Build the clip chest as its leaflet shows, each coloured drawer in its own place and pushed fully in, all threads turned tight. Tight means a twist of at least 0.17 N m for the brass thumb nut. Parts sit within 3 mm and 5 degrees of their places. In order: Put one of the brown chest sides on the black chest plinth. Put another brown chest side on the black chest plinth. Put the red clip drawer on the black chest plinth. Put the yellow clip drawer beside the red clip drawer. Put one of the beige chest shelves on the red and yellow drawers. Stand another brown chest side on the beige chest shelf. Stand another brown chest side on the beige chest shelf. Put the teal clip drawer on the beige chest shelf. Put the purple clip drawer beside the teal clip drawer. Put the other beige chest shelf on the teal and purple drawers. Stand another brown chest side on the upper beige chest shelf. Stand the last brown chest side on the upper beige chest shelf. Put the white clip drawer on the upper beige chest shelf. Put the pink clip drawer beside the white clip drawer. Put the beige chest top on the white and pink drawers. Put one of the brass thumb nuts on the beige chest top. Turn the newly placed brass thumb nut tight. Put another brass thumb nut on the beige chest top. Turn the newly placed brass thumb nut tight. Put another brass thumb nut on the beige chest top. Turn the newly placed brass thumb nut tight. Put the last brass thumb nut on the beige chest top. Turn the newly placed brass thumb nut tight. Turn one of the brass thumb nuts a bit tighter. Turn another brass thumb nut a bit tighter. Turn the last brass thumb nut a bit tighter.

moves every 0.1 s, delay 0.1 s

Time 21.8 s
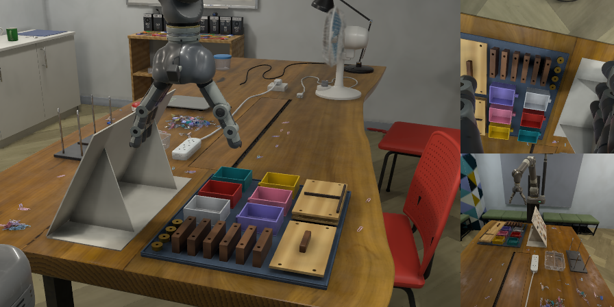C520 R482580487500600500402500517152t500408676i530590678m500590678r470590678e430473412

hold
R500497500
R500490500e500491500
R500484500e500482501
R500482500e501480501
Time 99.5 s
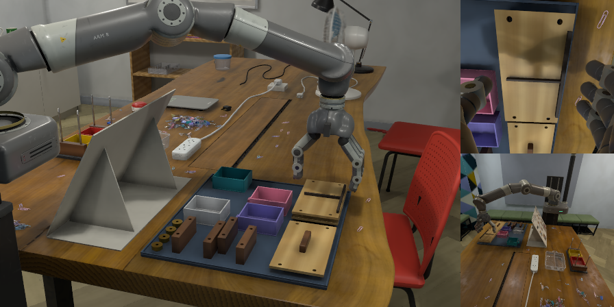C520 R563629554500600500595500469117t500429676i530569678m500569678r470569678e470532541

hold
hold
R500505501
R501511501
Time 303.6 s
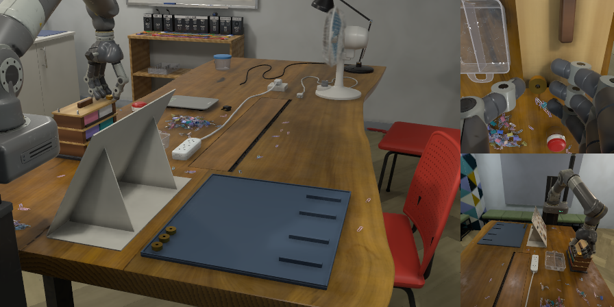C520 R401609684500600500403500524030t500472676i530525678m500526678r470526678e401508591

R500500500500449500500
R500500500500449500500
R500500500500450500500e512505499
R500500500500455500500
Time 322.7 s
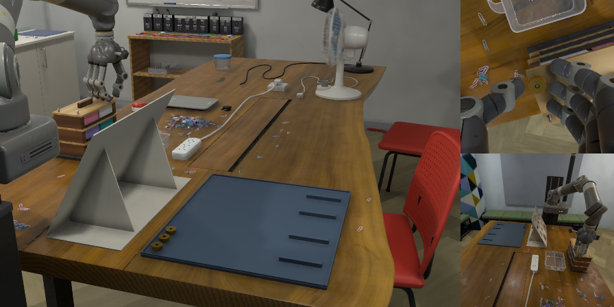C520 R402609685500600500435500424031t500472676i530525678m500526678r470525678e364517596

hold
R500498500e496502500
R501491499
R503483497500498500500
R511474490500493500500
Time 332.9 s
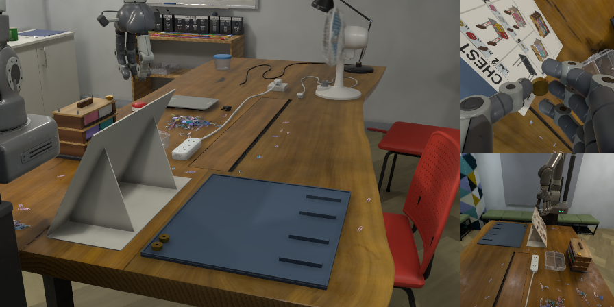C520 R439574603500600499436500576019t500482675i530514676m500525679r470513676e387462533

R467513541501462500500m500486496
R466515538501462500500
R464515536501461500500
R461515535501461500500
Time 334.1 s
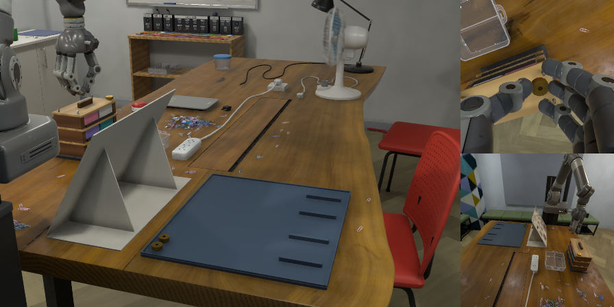C520 R385596644501600499443500418019t500482675i530514676m500524679r470513676e378475562

R469512507501475500500e513507509
R473510505501479500500e521507510
R478507505501483501500e522507510
R483505503500487501500e518507508
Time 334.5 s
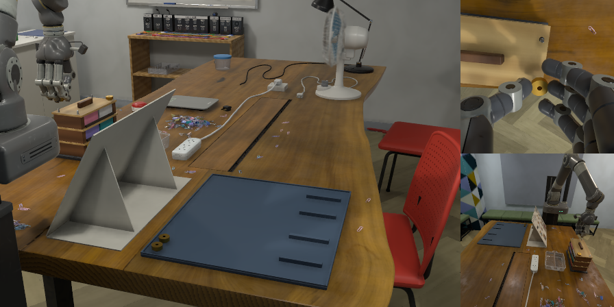C520 R371601647501600500478500402019t500481676i530514676m500524679r470513676e386478567

R490503501500493501500e510505505
Rt500506498m500487496r500501500e504501501
Rt500503499i500502501m500490497r500502501
Rt500502499i500503501m500491497r500503501
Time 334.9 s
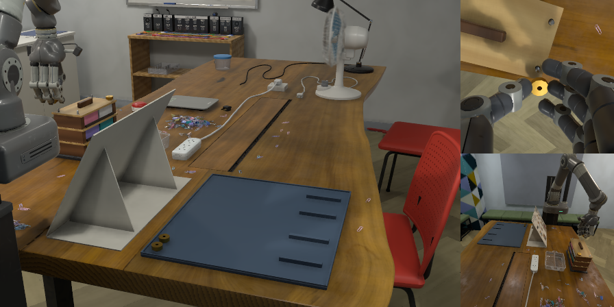C520 R367602648500600500487500401019t500481676i530514676m500524679r470514676e388479568

R501500500
R504502501498499500500e507504504
R507505501497499500500t500505499m500492498e514509509
R508508502497500500500e514510510
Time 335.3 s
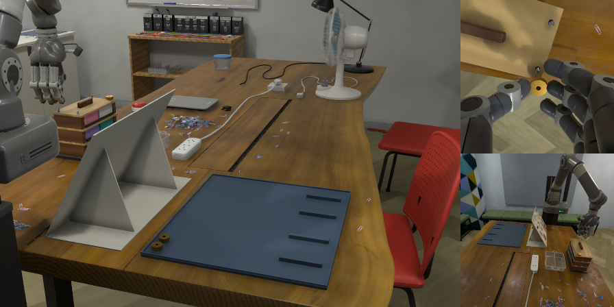C520 R368602648500600499488499401020t500479676i530516677m500523678r470516677e389480568

R506508501497500500500e510509509
R503507500e507507506
R502506500e506504504
R501506499501500500500e506502502
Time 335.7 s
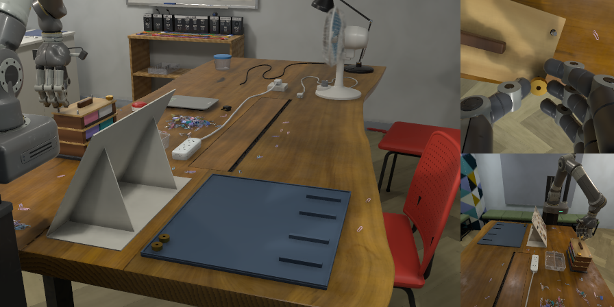C520 R370606649500600495488495401020t500479677i530517677m500523679r470516677e395484572

R500505499502500500500e506500499
R500504499503500500500e504498497
R500503499504501500500
hold
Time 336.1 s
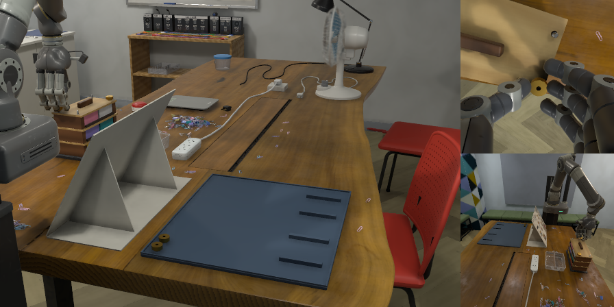C520 R370608648500600498488498401019t500480676i530517677m500523679r470516677e397483571

R500501500501500500500t500503499
hold
Rt500504498m500491497
R499501500t500503499i500499500m500493498r500499500
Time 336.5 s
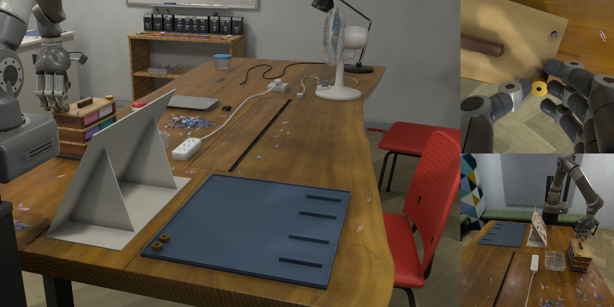C520 R370608648500600500487500401019t500481676i530517677m500523679r470516677e397483571

R499501499500507500500t500501499i500499500m500497499r500499500
R498502498500516500500t500501500m500499500
R497502498500526500500t500501500i500499500
R499501499500536500500
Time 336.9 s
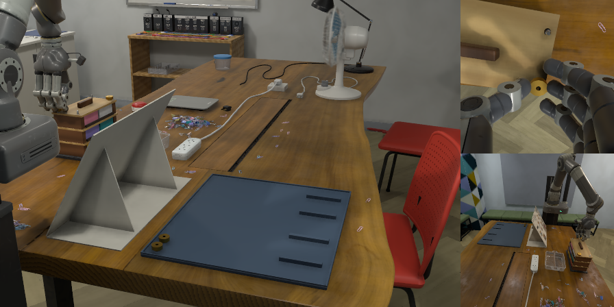C520 R370609648500600501465501406020t500479676i530516677m500523679r470515677e394482571

R499501499499545500500
R500501499499550500500m500499500
R500501499500552500500
R499501499500552500500t500503500
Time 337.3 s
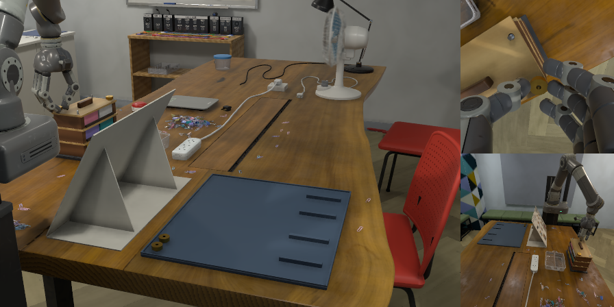C520 R370609648500600500416500445021t500479676i530515677m500523679r470515677e390482571

R499500499500552500500
R499500499500552500500t500504499
R499500499500552500500
R499500500500552500500t500505499m500498499
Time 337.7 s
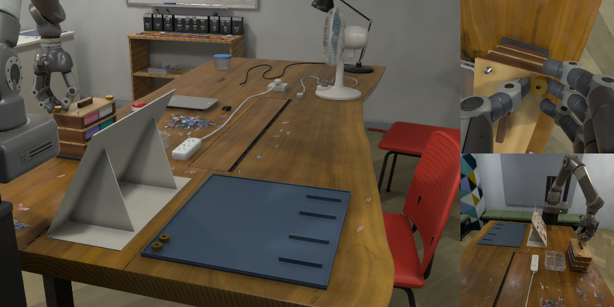C520 R370609648500600500405500532021t500479677i530515677m500523679r470515677e382480570

R499501500500551500500
R499500500500551500500t500505499
R499500501500552500500t500505498
R499500501501552500500t500505498m500497499e480501498
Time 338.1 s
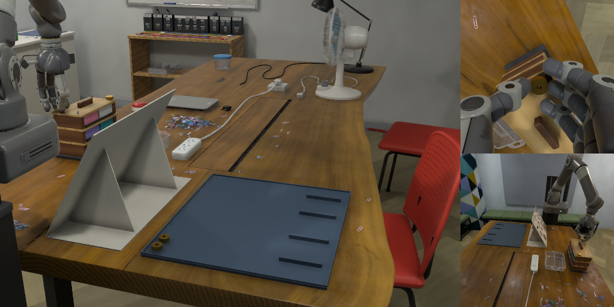C520 R370609647500600499457500590020t500480677i530515677m500524679r470515677e376480569

R499500501501552500500
R499500502500552500500
R500500502500552500500t500506498
R500500502500552500500m500497499
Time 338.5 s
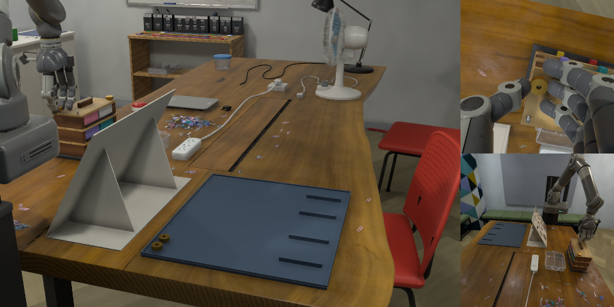C520 R370609647500600500535501594020t500480677i530515677m500523679r470515677e368481568

R500500502501551499500
R501500502501551499500m500496500
R501500502500552500500t500507498
R502500502500552500500
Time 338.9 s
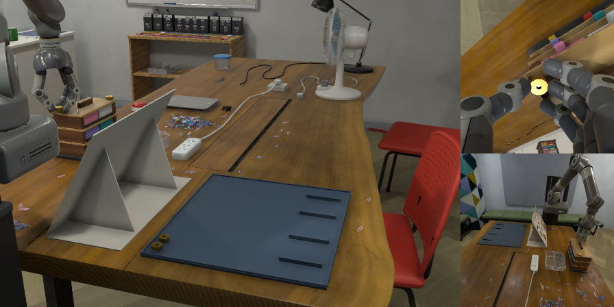C520 R369609647500600500591500541020t500480677i530515677m500523679r470515677e361482568

R502500501500552499500m500496499
R502500501500552499500
R502500501501552500500t500508497
R503500500501552500500
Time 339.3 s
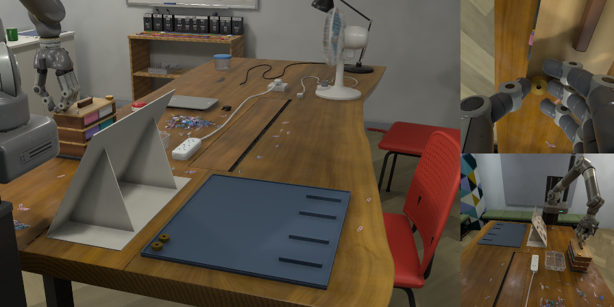C520 R369609648500600500596500472020t500480677i530515677m500523679r470515677e355484568

R503500500500552499500m500496498
R502500500499552499500e474513500
R502500499500552500500m500496498
R502500498500552500500t500508497
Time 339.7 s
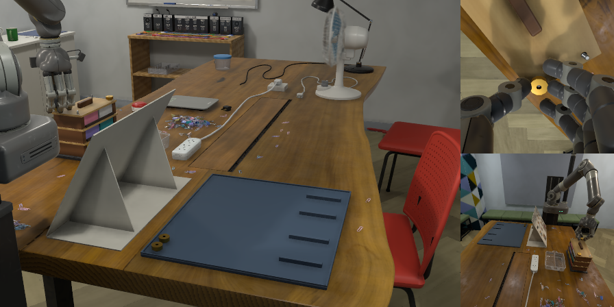C520 R369609648500600500538500407020t500480676i530515677m500523679r470515677e342489567

R502500498500552500500
R502500499500550500500t500509497
R501500498499542500500m500495499
R501500498499531500500
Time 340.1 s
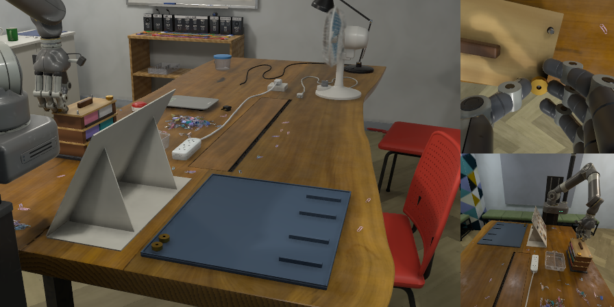C520 R370609648500600500466500406019t500480676i530515677m500523679r470515677e333496567

R500500498500517499500t500509497
R500499498500506499500
hold
R500500498
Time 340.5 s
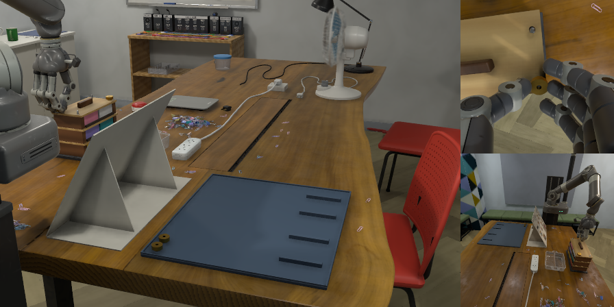C520 R370609648500600500451501413019t500481676i530515677m500523679r470515677e331497567

Rt500506496i500503500m500498498r500503500
R500499498500495500500t500499497i500509500m500503498r500509500
R500498498499489500500t500497497i500509501m500504498r500509501
R500498498499478500500t500497498i500507501m500504499r500508501
R500499499500468501500t500497499i500504501m500502501
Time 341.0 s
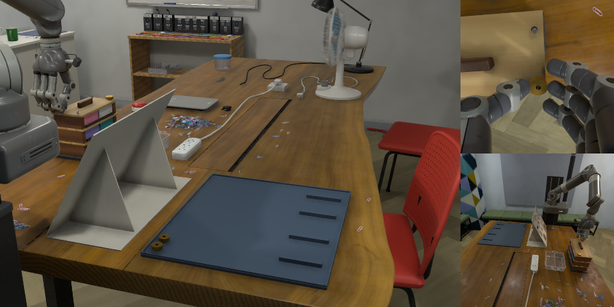C520 R370609648501600500462500408024t500478674i530523677m500525677r470522677e333495567

R500499500500459501500t500496499m500499501
R501499500500452500500t500496500m500499501
R500500500500448500500t500497501
R500500500500448500500t500498502
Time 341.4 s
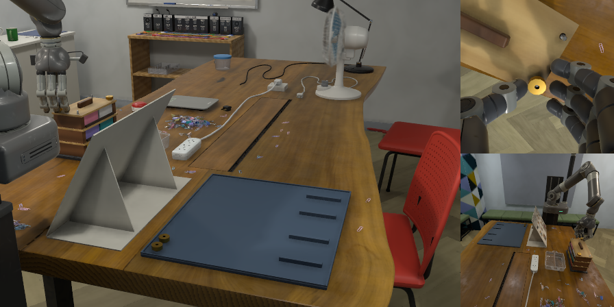C520 R370609648500600500527500404028t500474674i530525678m500526678r470525678e342489567

R500499500500449500500
R500499500500449500500
R500500500500449500500
R500500500500449500500
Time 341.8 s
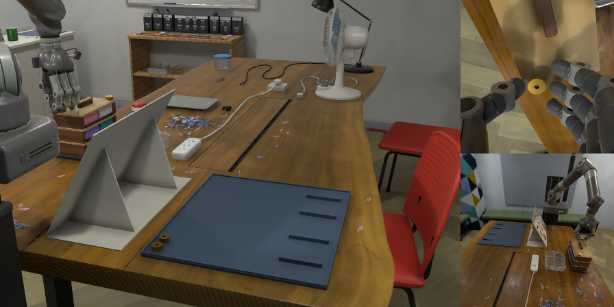C520 R370608648501600500588500452030t500472675i530525678m500526678r470525678e352485567

R500500500500448500500
R500500500500449501500
R500500500500449501500
R501499500500449500500
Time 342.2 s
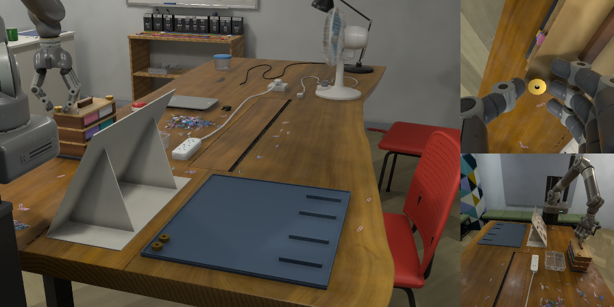C520 R370609648500600500596500529030t500472675i530525678m500526678r470525678e361482568

R500499499500449500500
R500500500500448500500
R500500500499448500500
R500500500499449500500
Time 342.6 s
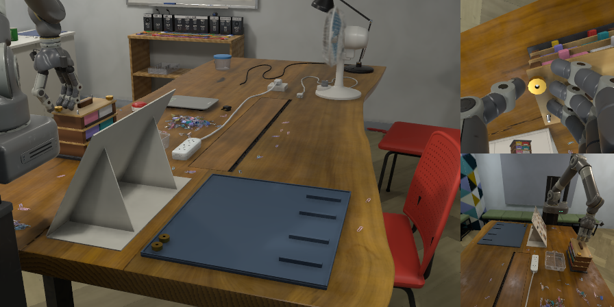C520 R370609648500600500545499589030t500472675i530525678m500526678r470525678e369481568

R500500500500449500500
R501500499500449500500
R501500500500449500500
R500500500500448500500e512500501
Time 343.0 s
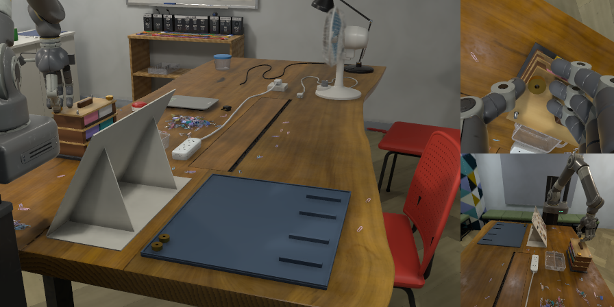C520 R370609648500600500468500595030t500472675i530525678m500526678r470525678e376480569

R500500500500448500500
R500499500499449500500
R501499500499449500500
R500500500500449500500
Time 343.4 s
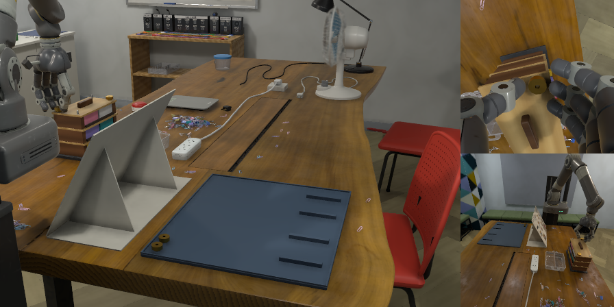C520 R370608648500600500410500543030t500472675i530525678m500526678r470525678e382480569

R499501500500449500500
R500500500500448500500
R501500500500449500500
R500500499500449500500
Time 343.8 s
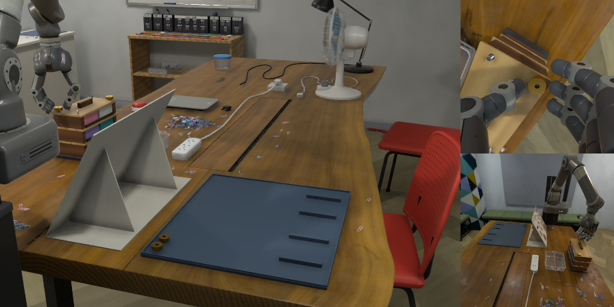C520 R370608648500600500406501466030t500472675i530525678m500526678r470525678e389481570

R500500500500449500500
R500500501499449500500
R500500500499455500500
R500500500500463500500
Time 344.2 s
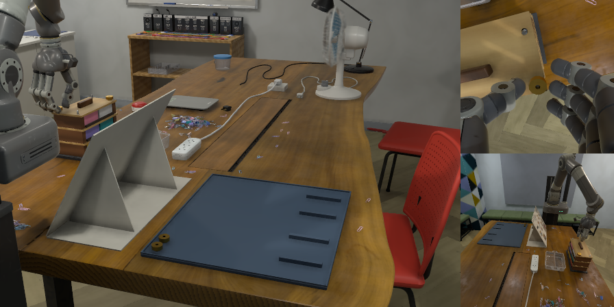C520 R370608648500600500450500414030t500473675i530525678m500526678r470525678e394482571

R500501500500472500500
R500502500500480501500
R500501500500489501500
R500500499
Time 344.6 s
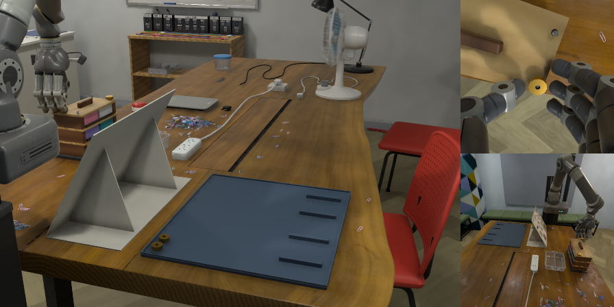C520 R370609648500600500493500400030t500472675i530525678m500526678r470525678e398484571

hold
hold
R500500500500502500500t500502500i500497500m500497500r500497500e495498500
R500500500500506500500t500504500i500495500m500495500r500495500
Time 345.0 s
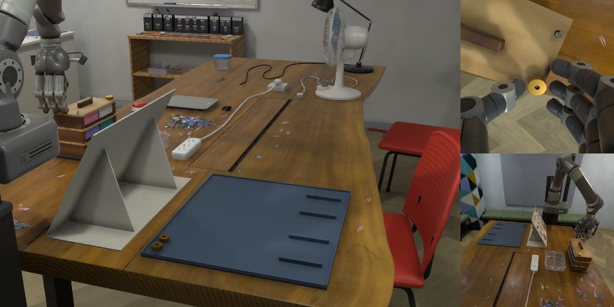C520 R370609648500600500496500400030t500473675i530525678m500526678r470525678e397484571

R499500500500514500500m500495500
R501500500500524500500t500504500i500495500m500495500r500495500
R500500500500534500500t500504500i500496500m500495500r500496500
R500500500500542499500t500504500m500499500
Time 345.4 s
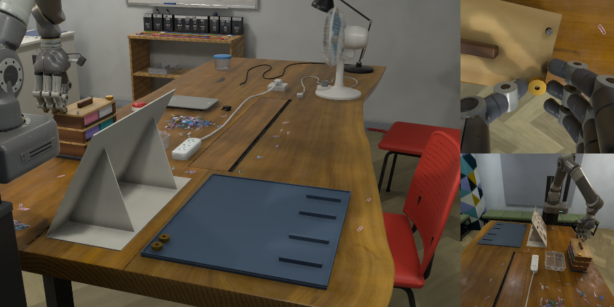C520 R370609648500600500468500405022t500476675i530520678m500521678r470520678e394483571

R500499500500548499500t500501500i500500499m500499499r500500499
R500500500500550500500t500504498i500499499m500496498r500499499
R500500500500551500500t500507497i500498499m500494498r500497499
R500499500500552500500t500508497i500497499
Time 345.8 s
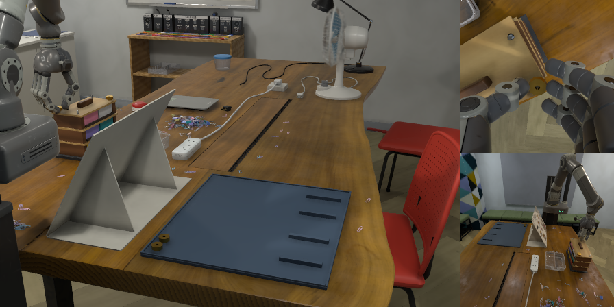C520 R370609648500600500413500451020t500478675i530518677m500521678r470518677e388481570

R500499500500551500500m500493498
R500499500500551500500i500498500r500498500
R499499500500551500500t500507498i500498500m500492498
R499500500500551500500
